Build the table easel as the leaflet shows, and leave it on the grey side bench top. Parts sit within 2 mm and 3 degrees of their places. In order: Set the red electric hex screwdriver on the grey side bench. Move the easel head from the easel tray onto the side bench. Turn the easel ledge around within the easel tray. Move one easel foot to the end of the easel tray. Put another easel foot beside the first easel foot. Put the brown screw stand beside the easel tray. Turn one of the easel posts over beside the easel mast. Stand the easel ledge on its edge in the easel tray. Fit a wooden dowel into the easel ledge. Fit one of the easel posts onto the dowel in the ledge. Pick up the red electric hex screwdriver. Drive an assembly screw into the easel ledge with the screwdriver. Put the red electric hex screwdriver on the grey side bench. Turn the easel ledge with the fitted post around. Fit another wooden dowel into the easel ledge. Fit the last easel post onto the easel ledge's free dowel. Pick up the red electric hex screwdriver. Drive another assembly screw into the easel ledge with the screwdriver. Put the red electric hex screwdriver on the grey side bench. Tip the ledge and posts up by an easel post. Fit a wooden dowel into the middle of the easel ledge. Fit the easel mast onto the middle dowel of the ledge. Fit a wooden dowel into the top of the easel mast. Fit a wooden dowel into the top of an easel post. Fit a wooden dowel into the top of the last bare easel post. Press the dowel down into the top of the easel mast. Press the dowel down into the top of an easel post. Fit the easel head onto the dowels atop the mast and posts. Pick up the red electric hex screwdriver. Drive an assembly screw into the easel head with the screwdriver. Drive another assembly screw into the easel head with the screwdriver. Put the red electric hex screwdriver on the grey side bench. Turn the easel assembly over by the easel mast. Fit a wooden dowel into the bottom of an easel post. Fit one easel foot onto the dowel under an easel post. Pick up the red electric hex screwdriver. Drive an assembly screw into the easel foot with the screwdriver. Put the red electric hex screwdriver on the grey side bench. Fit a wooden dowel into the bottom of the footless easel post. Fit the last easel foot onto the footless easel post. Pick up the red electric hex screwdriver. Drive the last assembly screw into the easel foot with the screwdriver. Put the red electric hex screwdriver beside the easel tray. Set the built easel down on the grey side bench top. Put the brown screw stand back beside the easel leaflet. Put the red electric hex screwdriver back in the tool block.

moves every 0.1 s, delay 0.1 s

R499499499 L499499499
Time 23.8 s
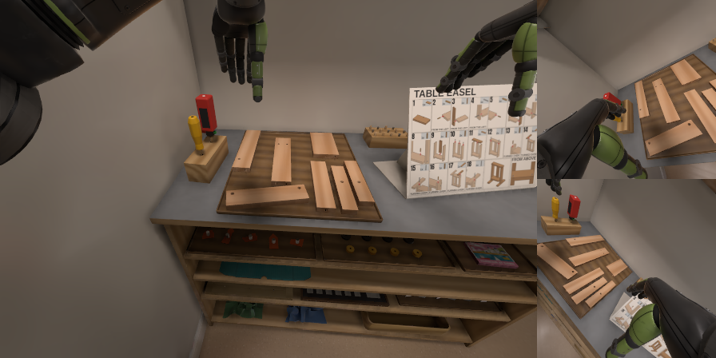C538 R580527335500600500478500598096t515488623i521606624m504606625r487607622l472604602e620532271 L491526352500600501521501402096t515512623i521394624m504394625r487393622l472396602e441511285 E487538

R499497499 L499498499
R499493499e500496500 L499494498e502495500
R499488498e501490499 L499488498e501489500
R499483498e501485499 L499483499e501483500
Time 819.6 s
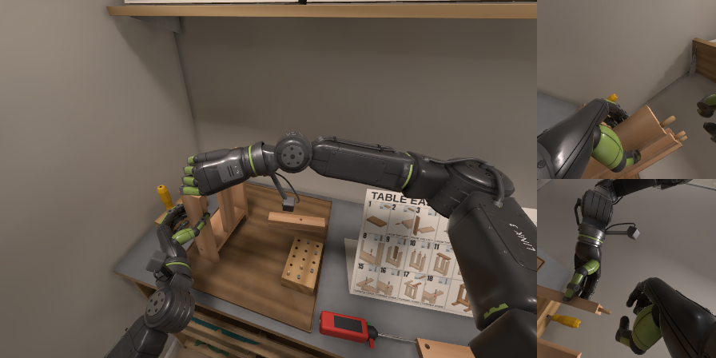C538 R459573341431543558433492426008t518530606i518564608m506543574r490540566l478539559e581560316 L452601345543499590590501457053t515487624i522419625m504419625r488418622l473424609e412628234 E487538

R505481494
R505478494498502500500e505482498
R504480494494505500500
R501487495491509501500
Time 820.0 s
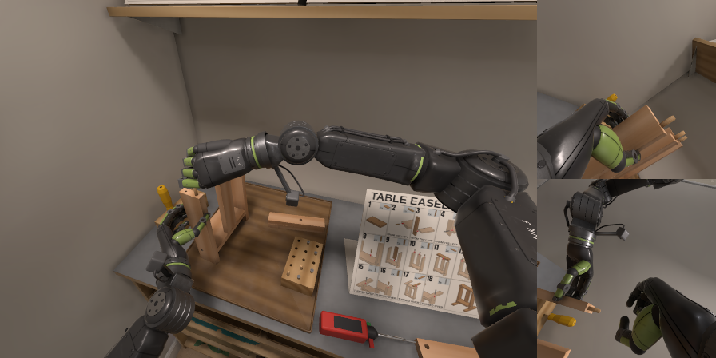C538 R461565339433545559430489429008t518530606i518564608m506543574r490540566l478539559e583553315 L452602345543499590590501457053t515487624i522419625m504419625r488418622l473424609e412628234 E487538

R498495497488512500500
R496498498487513500500
R495499499487513500500
R496500498487513500500
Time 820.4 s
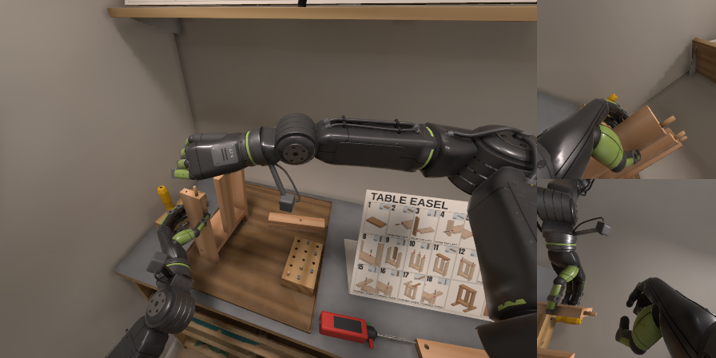C538 R460565339444556561418477447008t518530606i518564608m506543574r490540566l478539559e581544315 L452602345543499590590501457053t515487624i522419625m504419625r488418622l473424609e412628234 E487538

R497500498487513500500e492497502
R497500499487513500500 Lt504448480i498532492m500518496r501509498
R496500499486513500500
R496500500486513500500
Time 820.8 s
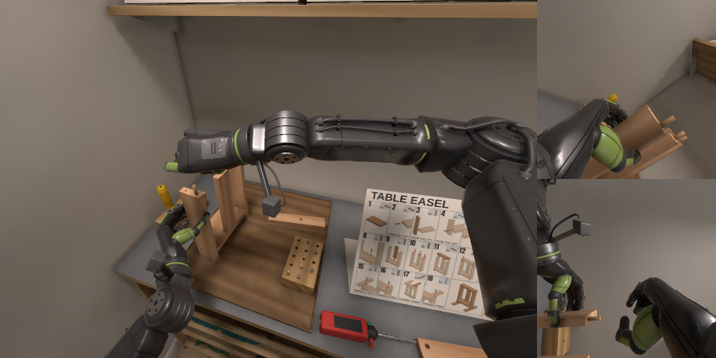C538 R459565339456569558410469469008t518530606i518564608m506543574r490540566l478539559e578543316 L452601345543499590590501457053t515487624i520419625m504419625r488418622l473424609e412628234 E487538

R496500500487513500500
R497500500487513500500
R497500499487513500500
R497500499487513500500
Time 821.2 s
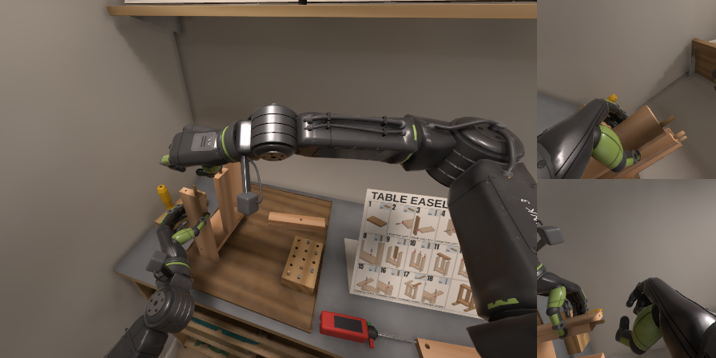C538 R458566339467580551406465495008t518530606i518564608m506543574r490540566l478539559e573543318 L452601345543499590590501457053t515487624i520419625m504419625r488419622l473424609e412628234 E487538

R497500500487513500500
R497500500487513500500
R497500500488513499500
R497500500488513499500
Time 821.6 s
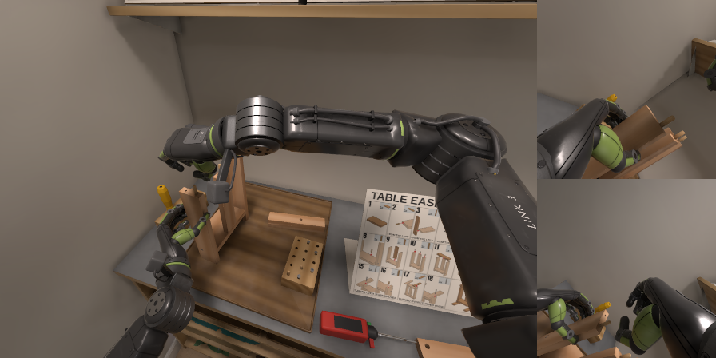C538 R457567339477589539408467520008t518530606i518564608m506543574r490540566l478539559e567542319 L452601345543499590590501457053t515487624i520419625m504419625r488419622l473424609e412628234 E487538

R497500501487513500500e487493501
R497500501487513500500
R497500500487513500500
R498500500487513500500
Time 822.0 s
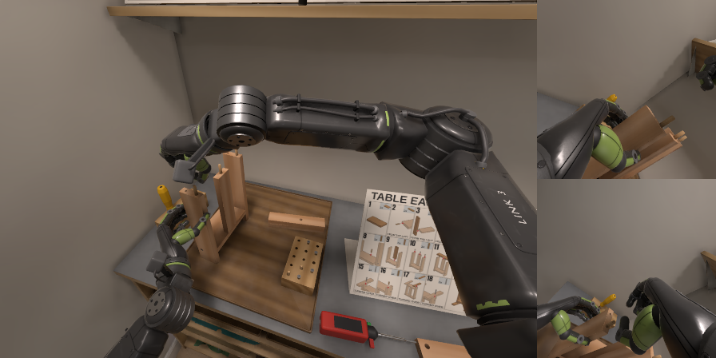C538 R456568339483596525414474544008t518530606i518564608m506543574r490540566l478539559e561540320 L452601345543499590590501457053t515487624i520419625m504419625r488419622l473424609e412628234 E487538

R498500501488513500500
R498501501488513500500
R498501501487513499500
R498501501487513499500
